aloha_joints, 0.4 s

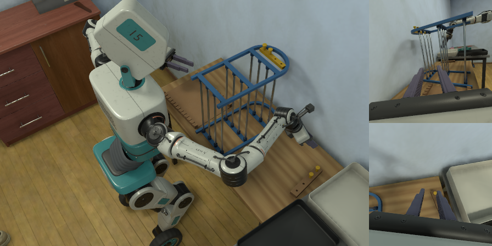R joints 117 71 -118 92 75 -62 46, 589 -496 941, 54 -19 -82, -34 -94 -1, 36. L joints 86 82 -123 109 27 46 38, 438 197 924, 43 -90 0, -90 -43 0, 40. Torso joints 290. Base. Camera -246 -1008 2189, 29 56 -78, 84 -54 -8
[1.492, 1.423, -2.140, 1.906, 0.471, 0.798, 0.663, 0.31, 2.049, 1.233, -2.054, 1.610, 1.307, -1.076, 0.796, 0.28, 0.290, 0.000, 0.000, 0.000]

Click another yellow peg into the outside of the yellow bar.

[1.493, 1.424, -2.140, 1.907, 0.470, 0.798, 0.664, 0.31, 1.877, 1.271, -2.109, 1.549, 1.200, -0.878, 0.872, 0.28, 0.290, 0.000, 0.000, 0.000]
